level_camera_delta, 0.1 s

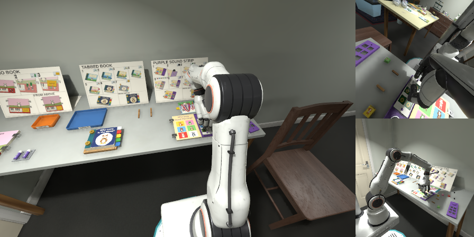R 185 574 546, 13 98 13, 34 8 -94, 10, tips 24 44 155, 25 89 157, 9 62 105, -14 57 94, -31 56 85. Base. Camera 639, 0 70 71, 100 0 0

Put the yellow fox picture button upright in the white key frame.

R503493513515486497499t500500500i500500500m500500500r500500499l500500500 B500500500
